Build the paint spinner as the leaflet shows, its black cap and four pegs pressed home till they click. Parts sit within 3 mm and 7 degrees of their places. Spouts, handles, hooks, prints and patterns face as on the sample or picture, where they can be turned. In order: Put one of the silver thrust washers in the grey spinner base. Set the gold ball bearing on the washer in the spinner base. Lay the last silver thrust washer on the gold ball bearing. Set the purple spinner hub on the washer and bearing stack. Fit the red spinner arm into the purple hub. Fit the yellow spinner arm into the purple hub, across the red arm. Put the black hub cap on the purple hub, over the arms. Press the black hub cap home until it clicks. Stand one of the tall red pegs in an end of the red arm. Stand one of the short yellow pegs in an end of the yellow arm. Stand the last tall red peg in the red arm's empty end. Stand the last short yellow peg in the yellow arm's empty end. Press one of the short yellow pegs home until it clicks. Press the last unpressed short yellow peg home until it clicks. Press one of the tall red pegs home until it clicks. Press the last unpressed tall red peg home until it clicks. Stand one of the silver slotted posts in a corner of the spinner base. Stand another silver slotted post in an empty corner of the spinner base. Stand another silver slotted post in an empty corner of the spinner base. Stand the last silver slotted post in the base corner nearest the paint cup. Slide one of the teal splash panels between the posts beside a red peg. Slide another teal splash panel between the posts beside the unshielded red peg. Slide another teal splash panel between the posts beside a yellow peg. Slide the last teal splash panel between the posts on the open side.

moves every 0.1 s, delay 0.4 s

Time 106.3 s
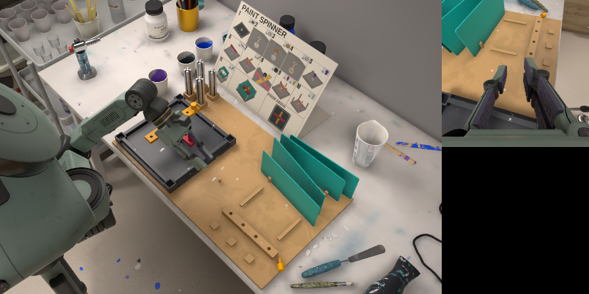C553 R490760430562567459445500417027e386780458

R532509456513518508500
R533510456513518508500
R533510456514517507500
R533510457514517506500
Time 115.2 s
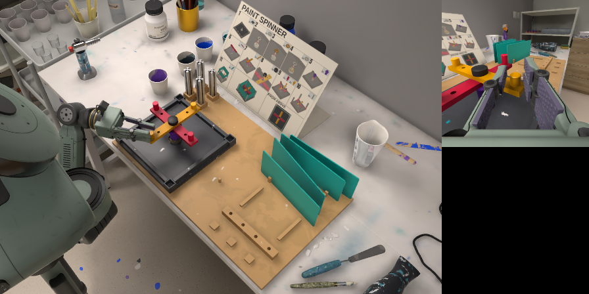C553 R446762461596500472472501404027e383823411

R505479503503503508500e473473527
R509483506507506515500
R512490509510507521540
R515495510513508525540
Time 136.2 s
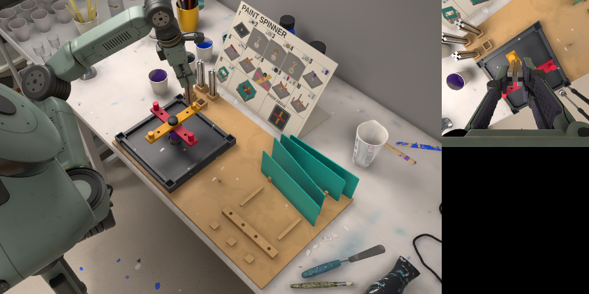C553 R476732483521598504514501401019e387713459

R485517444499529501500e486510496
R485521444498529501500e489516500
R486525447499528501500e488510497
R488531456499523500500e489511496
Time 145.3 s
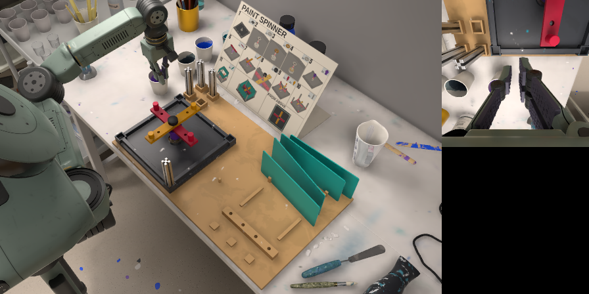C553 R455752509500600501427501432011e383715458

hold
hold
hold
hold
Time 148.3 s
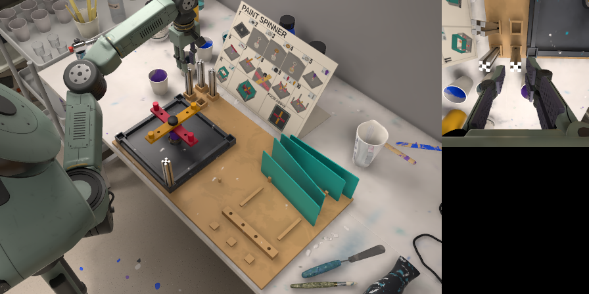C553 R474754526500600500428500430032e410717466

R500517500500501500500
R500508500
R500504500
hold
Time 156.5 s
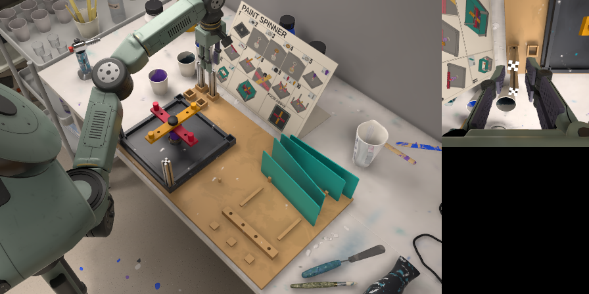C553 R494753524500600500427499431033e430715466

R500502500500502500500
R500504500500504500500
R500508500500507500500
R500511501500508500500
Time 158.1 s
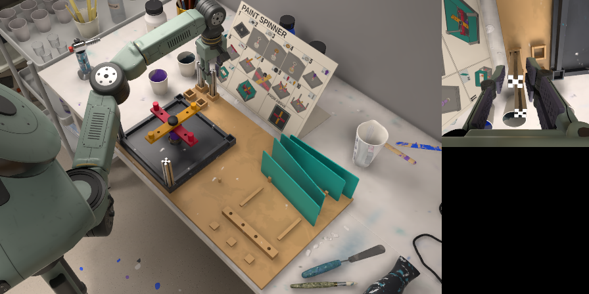C553 R494766525500600500418500442033e426721468

hold
hold
hold
hold
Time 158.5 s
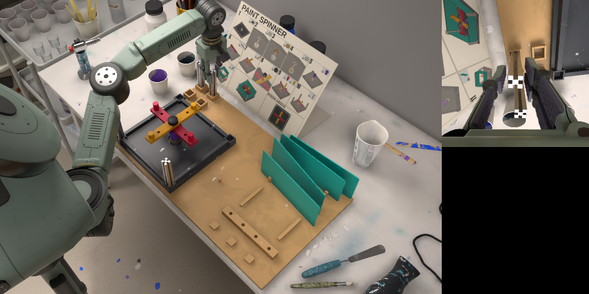C553 R494766525500600500418500442026e426721468

hold
R500499500
R500494500
R500487500
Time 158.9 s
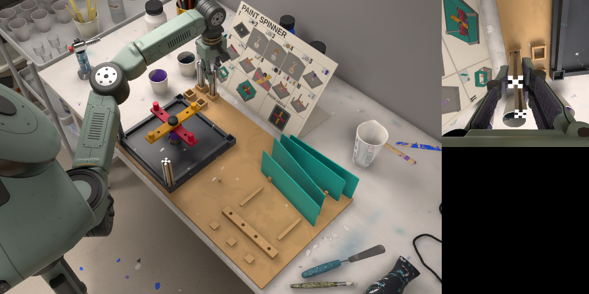C553 R494766525500600500418500442019e426721468

R501479497
R502476492
R505476479500499500500
R509480465500497500500
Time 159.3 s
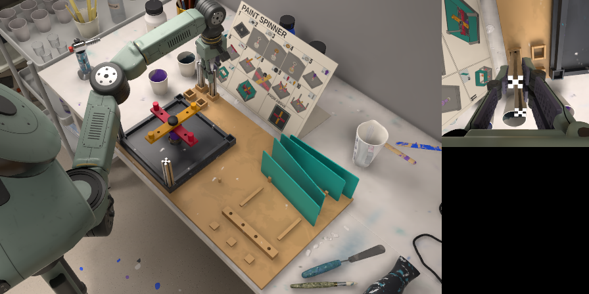C553 R494765525500600500419500442019e426721468

R512486454500496500500
R513490449499496500500
R514493446499496500500
R514494445499496500500
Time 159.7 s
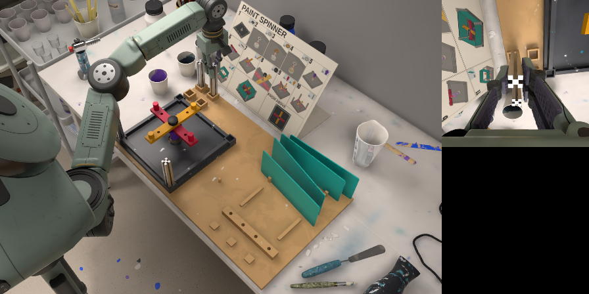C553 R496756519500600500419500441019e426716467

R514496445499496500500
R513499447499496500500
R512503452499496500500
R511508458499496500500
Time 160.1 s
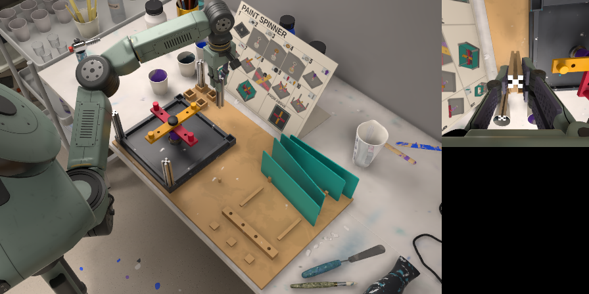C553 R501752499500600501423500437019e420711465

R507511474
R503511488
R501508497
hold
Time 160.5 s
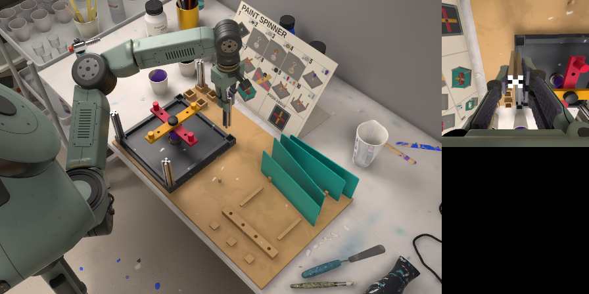C553 R507752478500600501426500432019e419708464

hold
hold
R500502501
R501504501
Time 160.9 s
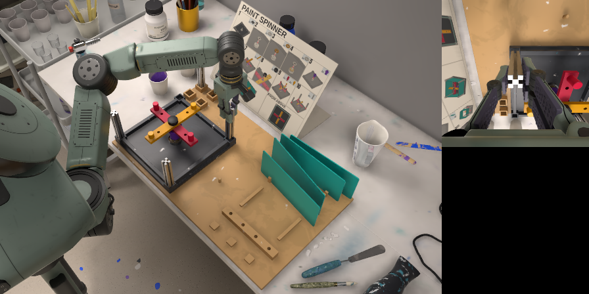C553 R508756473500600500427500432019e419709464

R501505500
R501505500
R500505500
R500506500499500499500
R500510500
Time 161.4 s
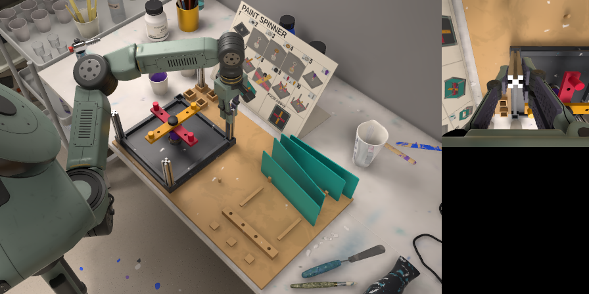C553 R508757473500600500427500432019e419709464

R500513500e498502501
R500510500e499500500
hold
R500500500
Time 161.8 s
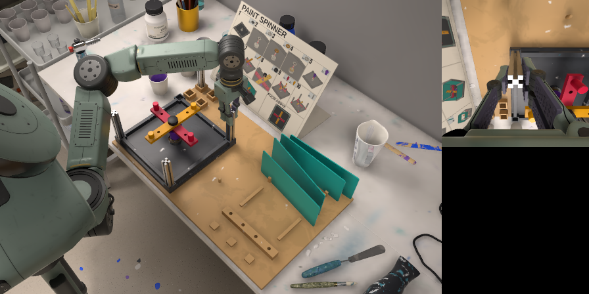C553 R508759473500600499427500432019e419711465

hold
hold
R500500500500500500511
hold
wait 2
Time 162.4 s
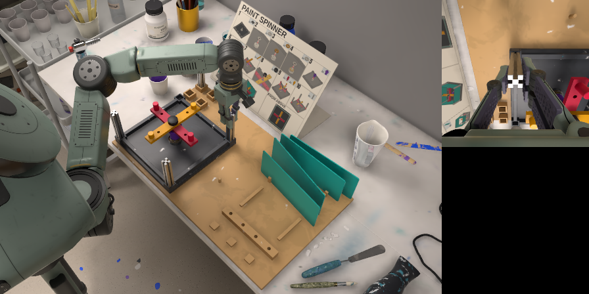C553 R508763473501600499427500432019e419711465

hold
hold
R500497500
R500492499
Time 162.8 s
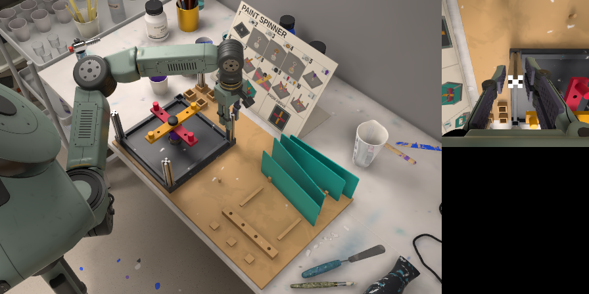C553 R508763473501600499427500432030e419711465

R500483499
R500474500
R498471505
R495477513
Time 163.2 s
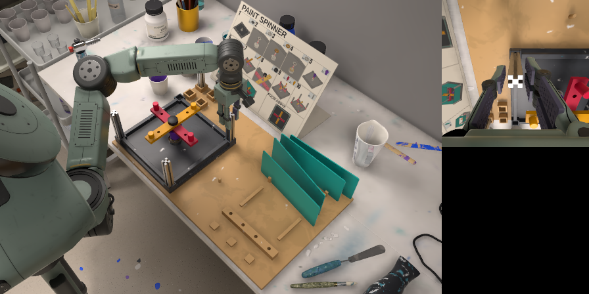C553 R508762473501600499427500432030e419711465

R490484525
R486489538
R483493546
R482496549
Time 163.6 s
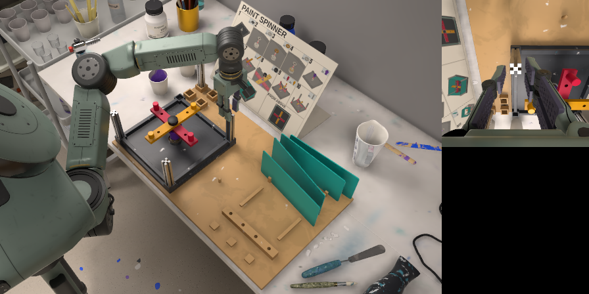C553 R508752474501600499427500432030e419707463

R481498550
R480499551
R480501551
R482501550
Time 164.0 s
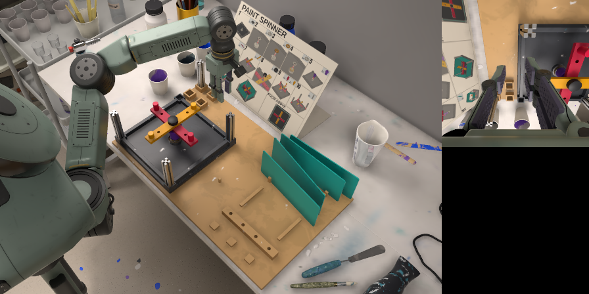C553 R502748490501600499427500432030e418708463

R481503551502500501500
R481504551
R483508546
R486511541
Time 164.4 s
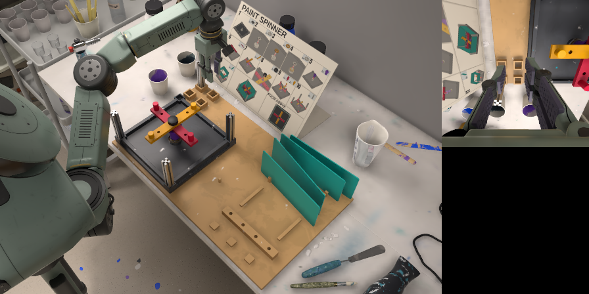C553 R493747510501600498427499432030e419710464

R490513528501500500500
R495513515
R499510505
R501505501
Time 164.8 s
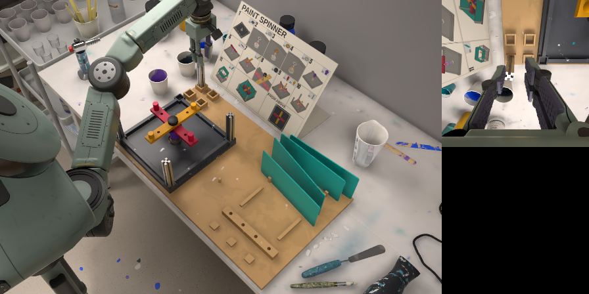C553 R486749530500600499427499432030e427713465

hold
hold
R500502500500501500500
R500504500500503500500
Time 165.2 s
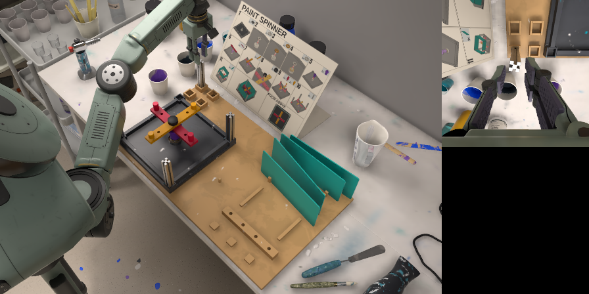C553 R484754536500600499427500432030e431717466

R500508500500506500500
R500511500500509500500
R500511501500508500500
R500509501500506500500
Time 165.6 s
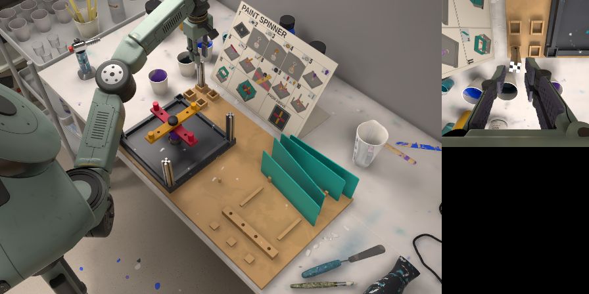C553 R484755536500600500426500432030e431717466

R501512500
R500516500
R500517500
R500514500
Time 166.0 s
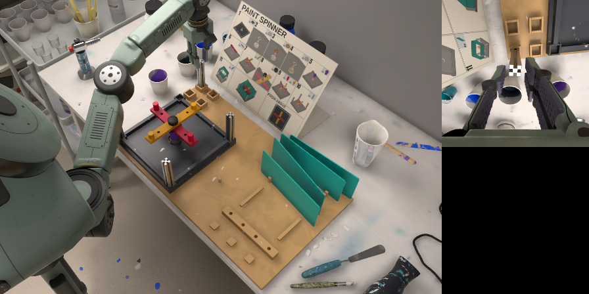C553 R484759536500600500420500440030e429719467

R500508500
R500503500
hold
R500500500500500500481
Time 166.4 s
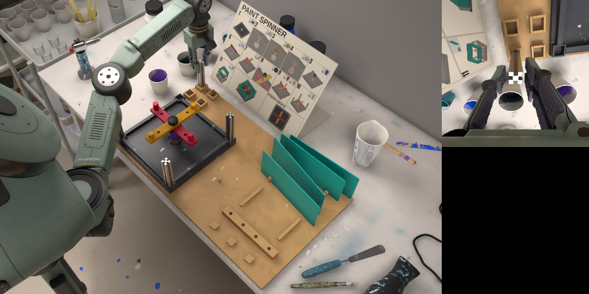C553 R484765536500600500419500442030e427721468

R500500500
hold
hold
hold
